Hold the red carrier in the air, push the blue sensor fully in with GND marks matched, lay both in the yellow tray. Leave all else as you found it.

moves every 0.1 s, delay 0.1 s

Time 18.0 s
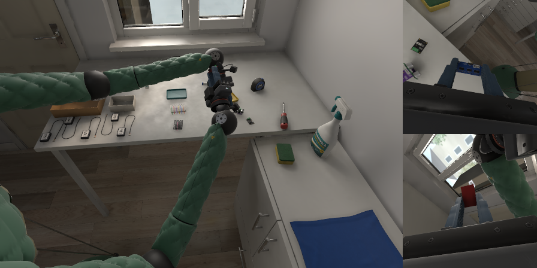C547 R510611433480465591460588525024e466686282 L527657435527568431420475445044e394626427

R485489505500495481500e522486513 L466462506484495509500
R486488505499494481500e523485513 L466462506484495509500
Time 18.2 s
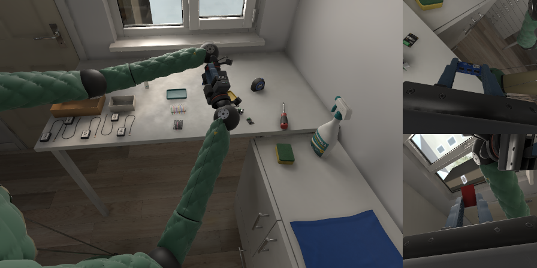C547 R507609434472468591472593524024e471684283 L520650436525562425424464445044e390626430

R486489505499494480500 L467461505484496509500
R486488505499495480500 L468462505484496508500
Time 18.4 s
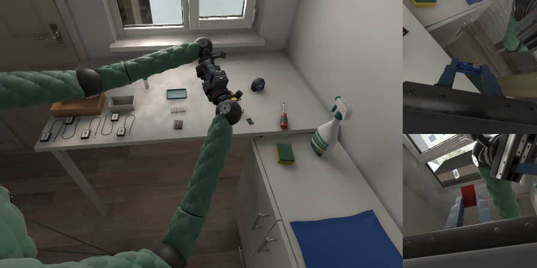C547 R504607436464473589485596523024e475682285 L513642438524555420429454447044e385627432

R486489505500495480500 L468462506484496508500
R487489505500494480500 L467462506484495509500
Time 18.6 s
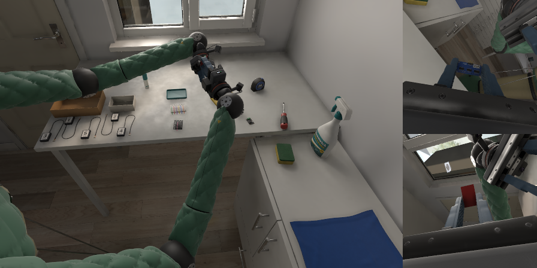C547 R501605437458479588498598522024e480678286 L507635439524547415434444451044e380628434

R487490505500494481500 L468462506484495509500
R487490505499495481500 L468463505484496508500
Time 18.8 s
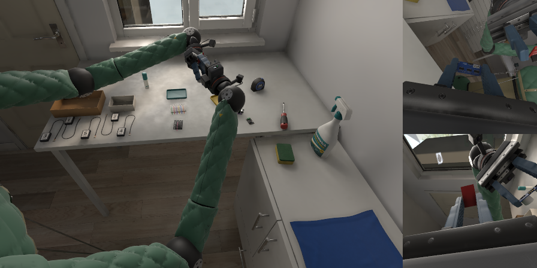C547 R498603439451485586510597523024e486675288 L500627440524539411439435455044e375628436

R488490504499495481500 L470463506485496508500
R489490503499495482500 L474465504486496507500
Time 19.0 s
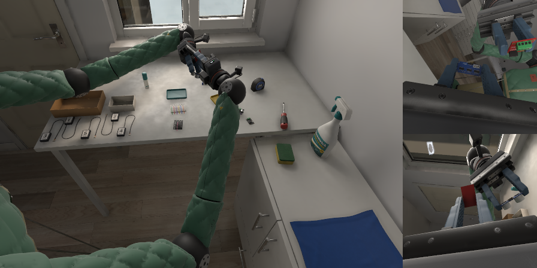C547 R496601440447493584523595523024e491671289 L494620442525530408444427461044e370630437

R491491503500496484500 L478469503488497507500e493504500
R493493502500497488500 L482473502489497506500e496504499
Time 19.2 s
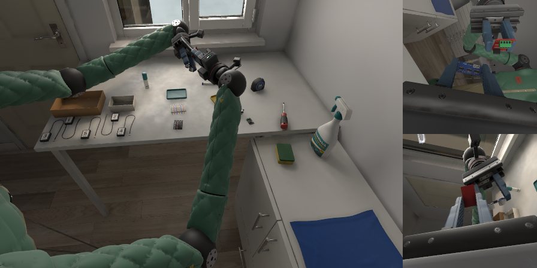C547 R493600441444500583534591523024e496666291 L489613443527523406450420466044e365630438

R495495501500497492500 L486475501491498505500
R498496499500498495500 L493480498493498504500
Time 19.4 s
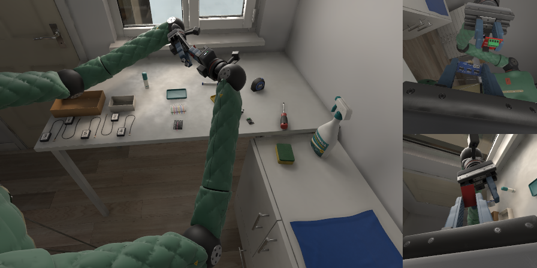C547 R492599442442504581541588524024e499664292 L485608444528517405454416471044e362632438

R499498498 L501484495495499502500
L505490495497499501500
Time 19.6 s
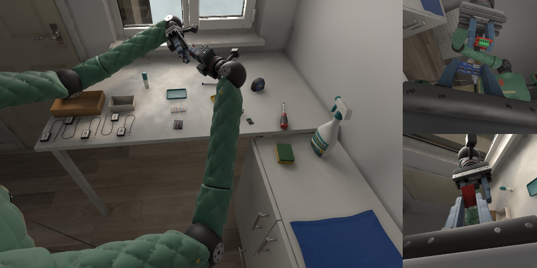C547 R492598442441506581543587524024e500662293 L484604444528514405456414475044e360632439

L506494495
L504497496
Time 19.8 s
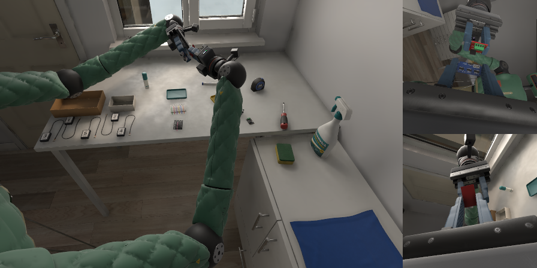C547 R492598442441506581543587524024e500662293 L485602443529512405457413476044e361632439

hold
hold
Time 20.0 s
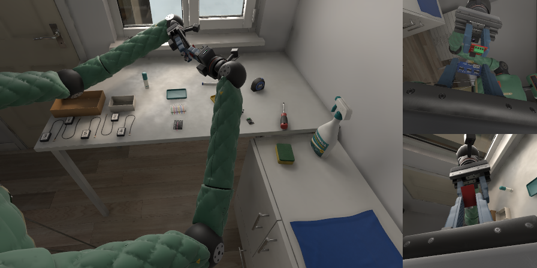C547 R492598442441506581543587524024e500662293 L486602443529512405457413476044e362632438

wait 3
R501498498
L501498497
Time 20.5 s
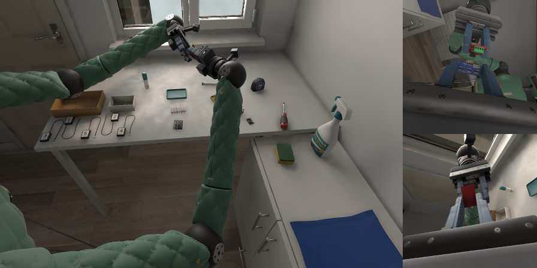C547 R492598442441506581543587524024e500662293 L486602443529512405457413476044e362632438

hold
R500498498
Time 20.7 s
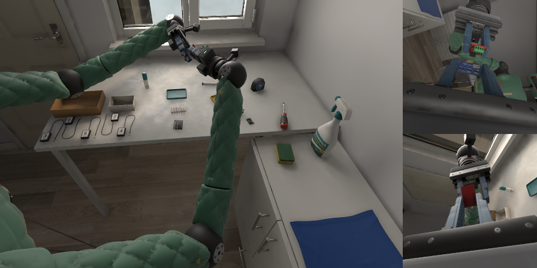C547 R492598442441506581543587524024e500662293 L486602442529512405457413476044e362632438

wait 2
L501498498502500500500
L503497497502499500500
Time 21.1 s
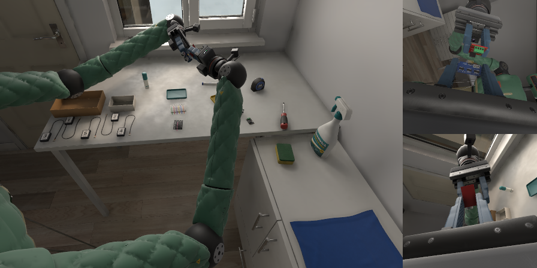C547 R492598442441506581543587524024e500662293 L486602442529512405457413476044e362632438

L502497497502499500500
L501498497
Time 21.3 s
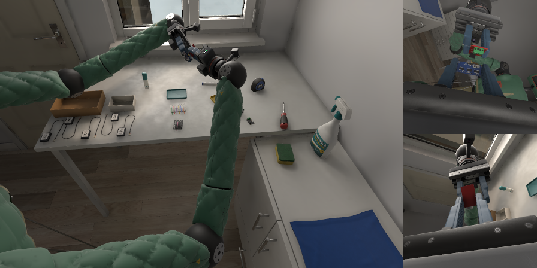C547 R492598442441506581543587524024e500662293 L487602442529513405457413475044e362631439

hold
hold
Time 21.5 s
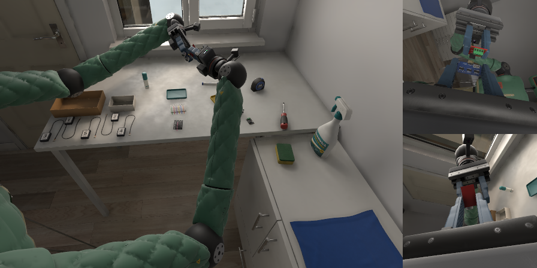C547 R492598442441506581543587524024e500662293 L487602442530514406457414474044e362631439

L500497498
L501497498
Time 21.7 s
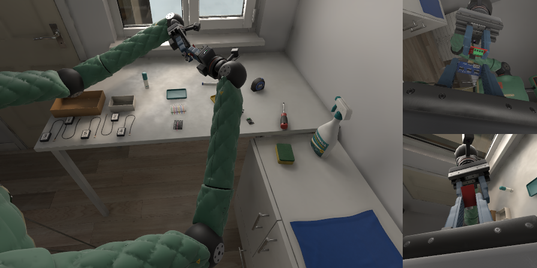C547 R492598442441506581543587524024e500662293 L487602442530514406457414474044e362631439

L501497497
L502498497
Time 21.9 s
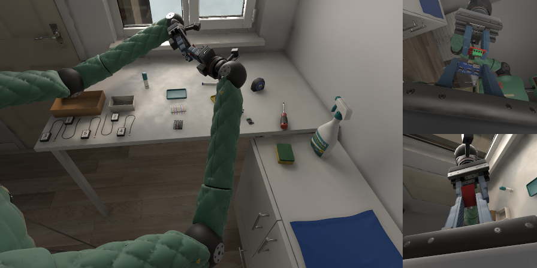C547 R492598442441506581543587524024e500662293 L487602442530514406457414474044e362631439

L503497496
L504497496
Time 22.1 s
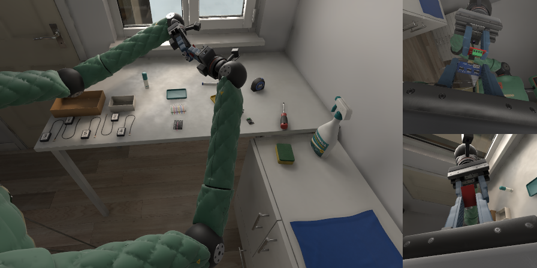C547 R492598442441506581543587524024e500662293 L487601442529514405457414474044e363631439

L503497496
hold
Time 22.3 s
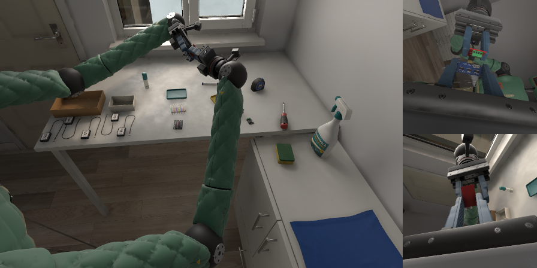C547 R492598441441506581543587524024e500662293 L488601442529514405457414474044e363631439

R498499499
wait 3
L501498496
L502498495
L503497495
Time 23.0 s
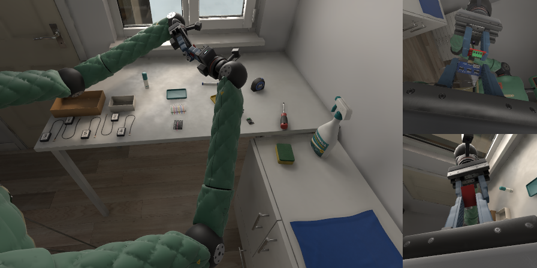C547 R492598441441506581543587525024e500662292 L488601441529514405457414474044e363631439

L503497495
hold
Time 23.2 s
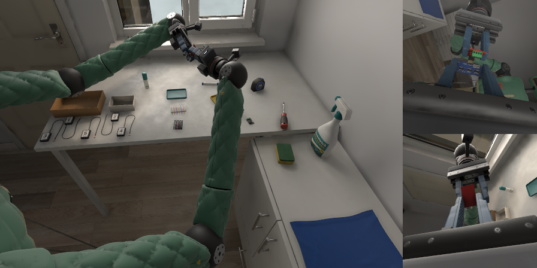C547 R493598441441506581543587525024e501662292 L488601441529514405457414474044e364631439

hold
L500499497
L498499498
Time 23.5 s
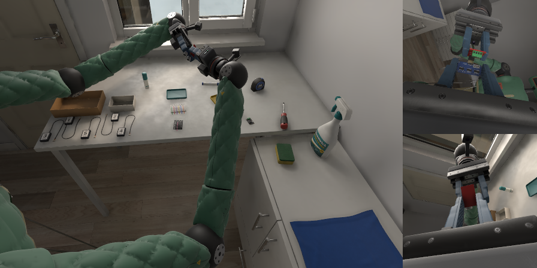C547 R493598441441506581543587525024e501662292 L488601441529514405457414474044e364630439

L497499499
L497499500
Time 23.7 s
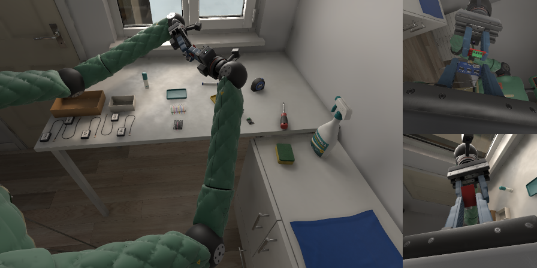C547 R492598441441506581543587525024e500662292 L488601441529514406457414474044e363631439

L498499499
hold
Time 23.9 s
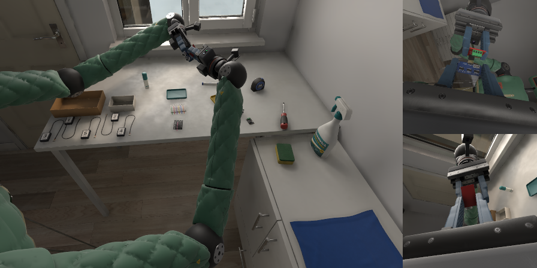C547 R492598442441506581543587524024e500662293 L487601442530514406457414474044e363631439

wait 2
L501499497
L501498496
L502498496
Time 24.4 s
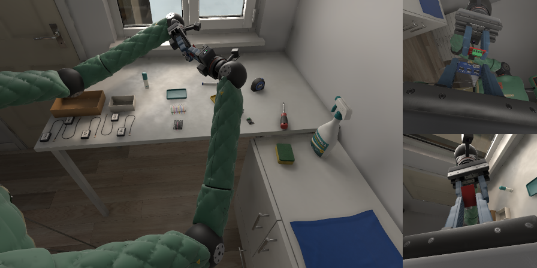C547 R492598441441506581543587524024e500662293 L487602442530514406457414474044e362631439

L503498496
L504498495
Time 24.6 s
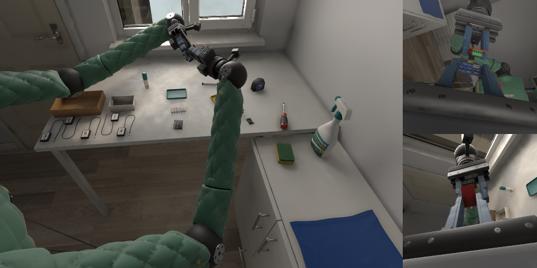C547 R492598441441506581543587524024e500662293 L488601442530514406457414474044e363631439

L504497494
L504497494
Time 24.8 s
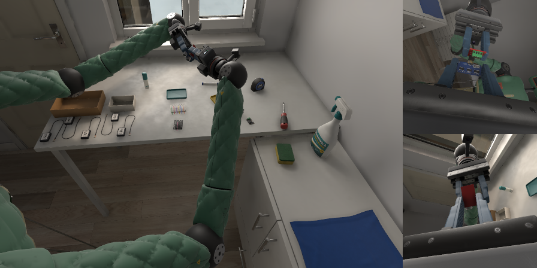C547 R492598441441506581543587524024e501662292 L488601441529514405457414474044e363631439

hold
hold
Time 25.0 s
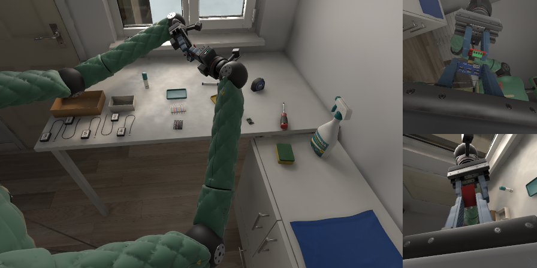C547 R493598441441506581543587524024e501662292 L489601441529514405457414474044e364631439

hold
L503497494
L504497494
L505497493
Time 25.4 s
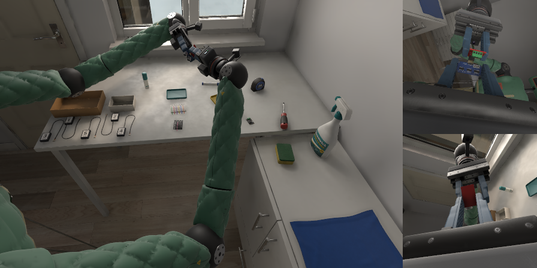C547 R493598441441506581543587524024e501662292 L489601441529514405457414474044e364630439

L505497493
hold
